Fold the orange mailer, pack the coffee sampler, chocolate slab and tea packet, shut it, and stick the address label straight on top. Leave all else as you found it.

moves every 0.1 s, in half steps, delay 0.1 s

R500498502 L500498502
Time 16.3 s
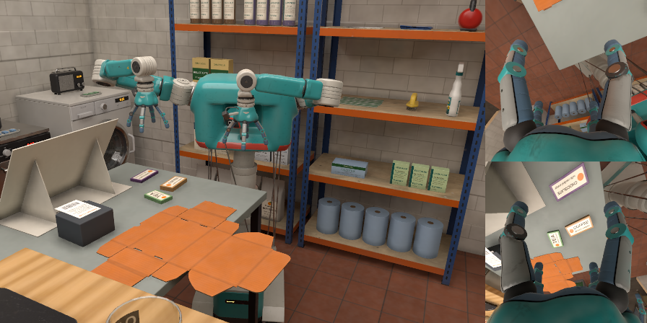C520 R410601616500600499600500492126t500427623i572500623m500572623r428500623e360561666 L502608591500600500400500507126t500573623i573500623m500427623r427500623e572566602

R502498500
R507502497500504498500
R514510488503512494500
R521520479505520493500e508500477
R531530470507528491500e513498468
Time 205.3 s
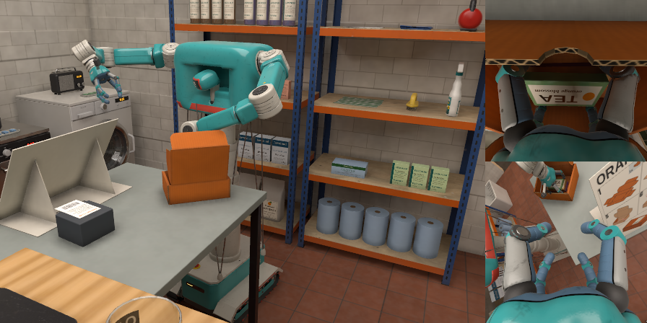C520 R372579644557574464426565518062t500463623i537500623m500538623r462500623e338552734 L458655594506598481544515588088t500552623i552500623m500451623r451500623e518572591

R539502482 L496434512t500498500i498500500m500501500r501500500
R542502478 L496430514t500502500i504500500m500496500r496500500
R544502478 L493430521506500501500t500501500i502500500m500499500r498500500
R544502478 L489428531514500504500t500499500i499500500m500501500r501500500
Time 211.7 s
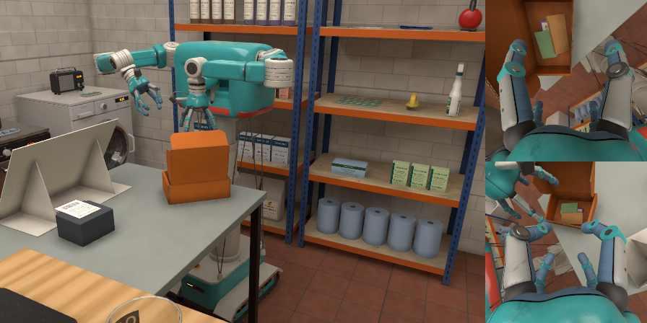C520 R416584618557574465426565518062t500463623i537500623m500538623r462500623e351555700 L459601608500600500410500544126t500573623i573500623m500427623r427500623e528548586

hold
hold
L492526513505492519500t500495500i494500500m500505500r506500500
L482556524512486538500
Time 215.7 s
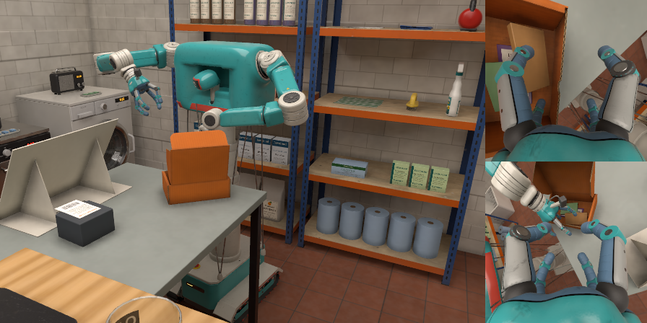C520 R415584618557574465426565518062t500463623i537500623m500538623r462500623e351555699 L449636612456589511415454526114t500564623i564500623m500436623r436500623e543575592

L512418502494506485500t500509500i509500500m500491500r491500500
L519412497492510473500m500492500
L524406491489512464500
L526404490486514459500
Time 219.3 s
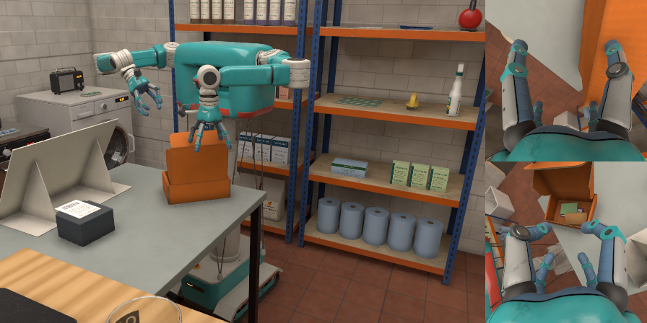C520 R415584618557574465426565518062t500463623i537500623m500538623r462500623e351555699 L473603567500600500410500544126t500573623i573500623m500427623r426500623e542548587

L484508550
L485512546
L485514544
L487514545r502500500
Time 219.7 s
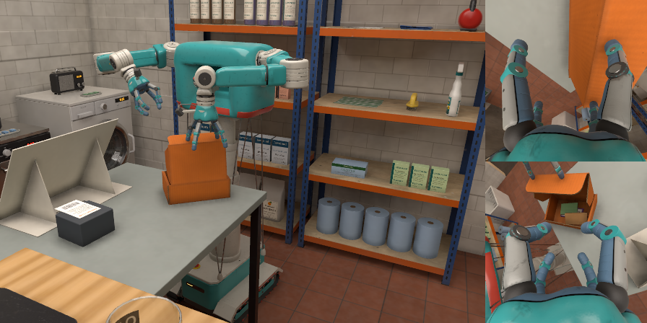C520 R415584618557574465426565518062t500463623i537500623m500538623r462500623e351555699 L469605578500600500410500545126t500573623i573500623m500427623r427500623e540548587

L488518543
L486522540
L486522538
L488524539
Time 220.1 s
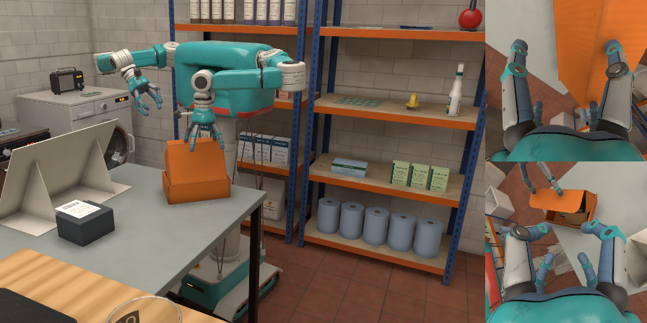C520 R416584618557574465426565518062t500463623i537500623m500538623r462500623e351555699 L466610587500600500410500545126t500573623i573500623m500427623r427500623e538551587

L488528537
L491532533
L491534531t500499501r501500501
L492534529
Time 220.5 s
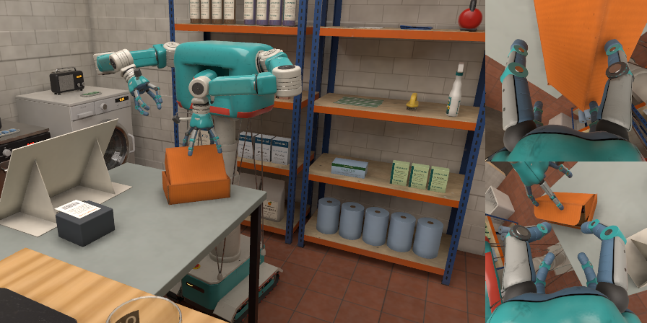C520 R415584618557574465426565518062t500463623i537500623m500538623r462500623e351555699 L463617594500600500410500545126t500573623i573500623m500427623r427500623e535555587

L492536527r501500501
L492538523t500499500
L493540521
L495532518t500499500
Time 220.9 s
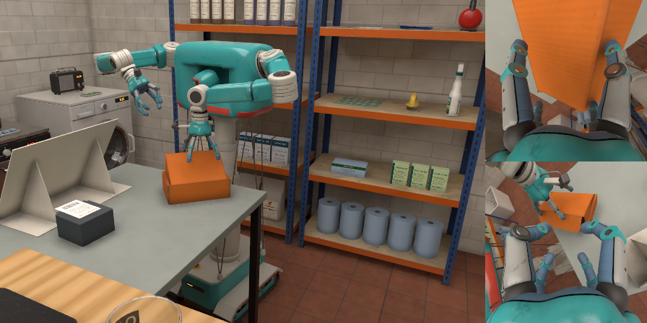C520 R415584618557574465426565518062t500463623i537500623m500538623r462500623e351555699 L462624599500600500410500545126t500573623i573500623m500427623r427500623e532559587

L502490498
L509446477
L516424460
L519424452
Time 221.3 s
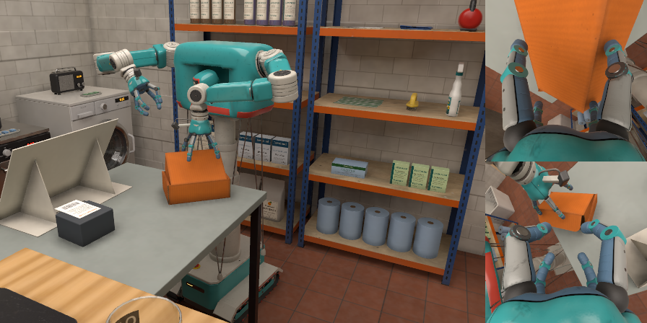C520 R415584618557574465426565518062t500463623i537500623m500538623r462500623e351555699 L462620597500600500410500545126t500573623i573500623m500427623r427500623e533558587

L520426446
R502498500 L521432440
R511500494 L525468429t500501500r499500500
R525506483 L530512420
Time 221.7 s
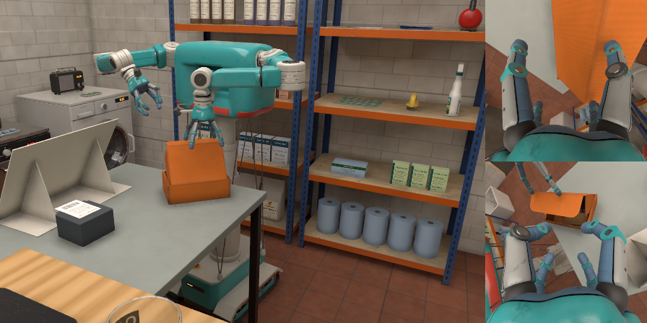C520 R416584618557574465426565518062t500463623i537500623m500538623r462500623e351555699 L467606584500600500410500545126t500572623i573500623m500427623r428500623e538550587

R548514465 L529552426
R570520450 L523572439
R581524447 L518584450
R584524452 L514588458
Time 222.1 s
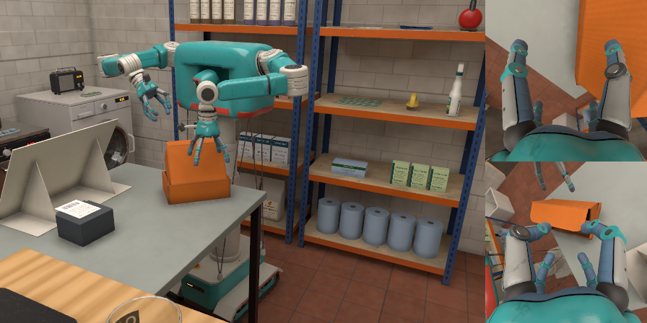C520 R427588609557574465426565518062t500463623i537500623m500538623r462500623e358556691 L472618569500600500410500545126t500573623i573500623m500427623r427500623e541553587

R590524467 L513590466
R594526482 L512592472
R596526496e554504464 L506594487
R590524503 L500590502
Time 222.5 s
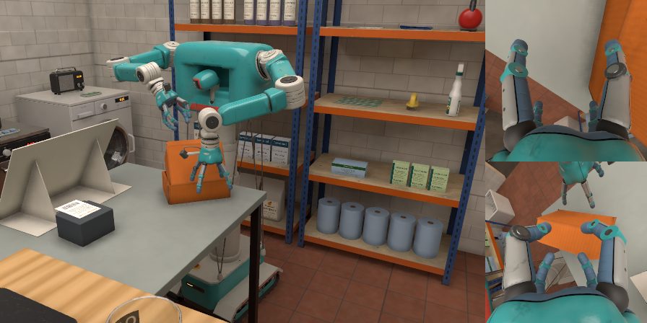C520 R446594602557574465426565518062t500463623i537500623m500538623r462500623e371559679 L475638562501600500410500544126t500573623i573500623m500427623r427500623e539563588

R558514507 L499554508
L499516504
R502496502
hold
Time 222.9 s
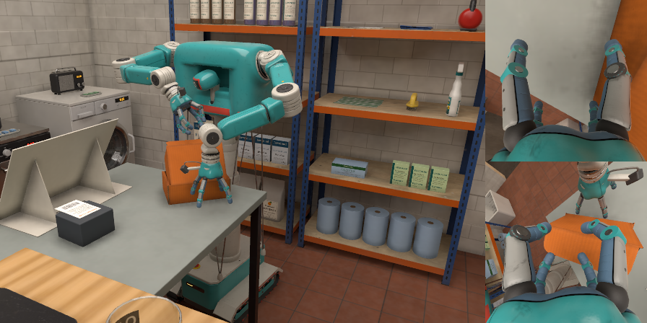C520 R456597602557574465426565518062t500463623i537500623m500538623r462500623e378559675 L474648562500600500411500545126t500573623i573500623m500427623r427500623e536570589

R502500502 L502496502500498502500
R500512502 L499496506
R499524504 L496496512500500500500
R501530504500502500500 L496496514
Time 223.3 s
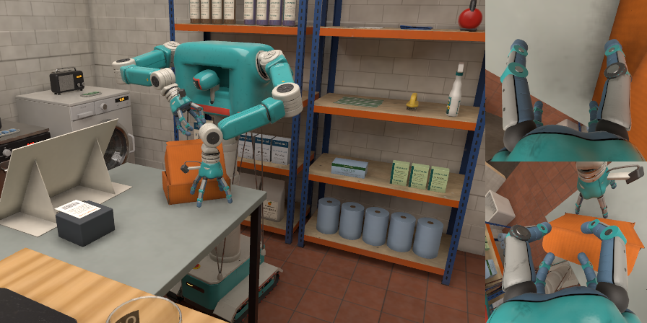C520 R456599602557574465426565518062t500463623i537500623m500538623r462500623e378560675 L474648563500600500410500544126t500573623i573500623m500427623r427500623e537570590

R501532504 L498496512
R499534508
R498536512
R496540516 L500498502
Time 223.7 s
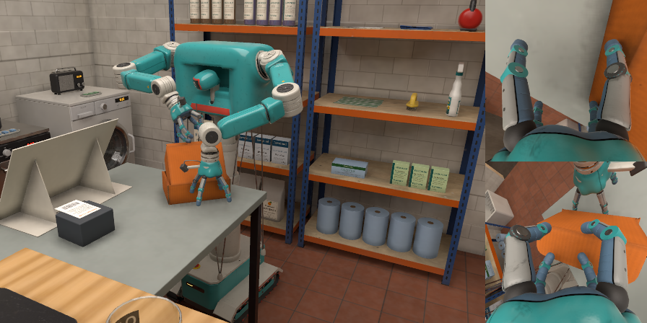C520 R456607603557574464426565518061t500463623i537500623m500537623r462500623e378564676 L474648565500600500410500544126t500573623i573500623m500427623r427500623e537570589

R498540514
R499536508
R502530502e502510502
R502528500m500502501e504510501
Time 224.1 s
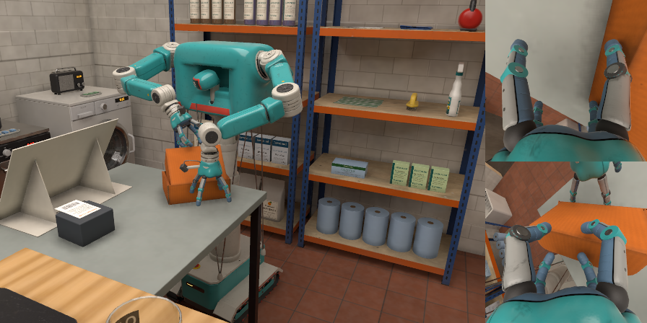C520 R455616605556574464426565519060t500463623i537500623m500536623r462500623e377569678 L473648565500600500410500544126t500573623i573500623m500427623r427500624e537570589

R502526498 Lr500500499
R505534497m500503501
R505540493 Lt500500499
R505542493 Lt500500499
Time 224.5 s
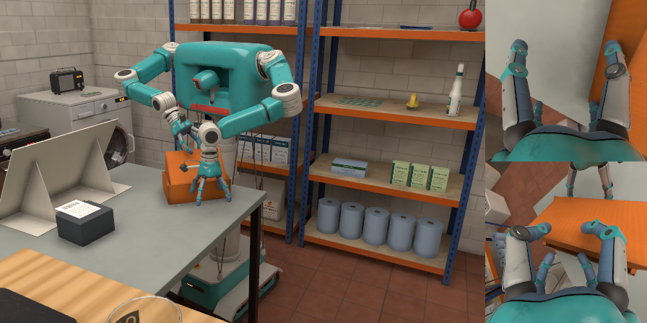C520 R455622605556575465426565519061t500463623i537500623m500537623r462500623e378572678 L473648565500600500410500544126t500572624i573500623m500427623r428500623e537570589

R503538496
R500532502498500500500
R499528508 Lt500501500
R497522510 Lr498500500
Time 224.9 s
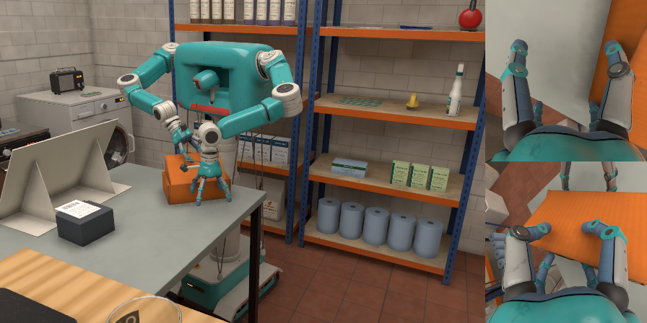C520 R456630605557574464426565518064t500463623i538500623m500540624r462500623e381577679 L473648565500600500410500544126t500572623i573500623m500427623r428500623e537570589

R497518508
R497510504m500496499
Rm500495499
Rm500494499 Lt500502499r498500499
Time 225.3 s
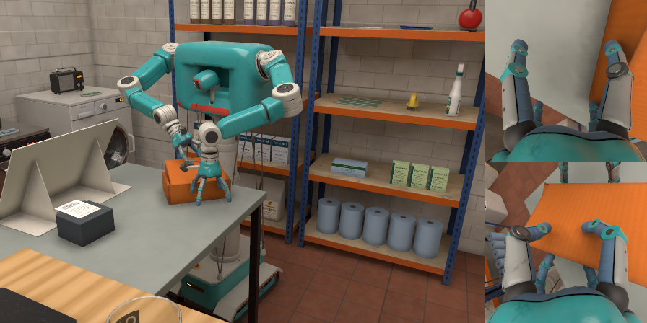C520 R455633606557574464426565518067t500463623i539500623m500543624r462500623e380580680 L473648565500600500410500544126t500572623i573500623m500427623r428500624e537570589

Ri498500501m500493499
R500498502504500501500m500492499
R498496502514500504500m500491499
R498492500525500510500 Lt500502500
R498488500530500513500m500491498 Lr498500499
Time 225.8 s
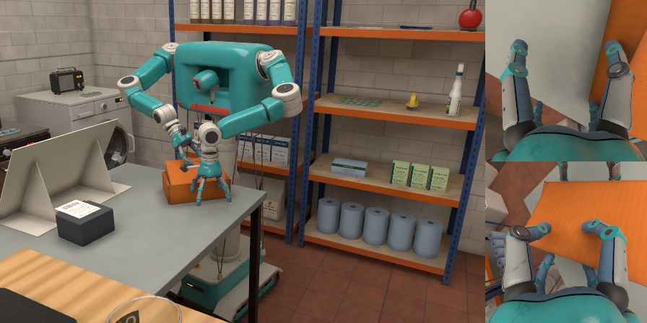C520 R455633606556576467426564520065t500463623i539500624m500541624r462500623e381579680 L473648565500600500410500544126t500572623i573500623m500427623r428500623e537570589

R497490504531500511500 Lr498500499
R494502515523500508500i497500500 Lr499500500
R492514527517500507500i496500499m500493499 Lr501500500
R492518525 Lt500501499r501500500
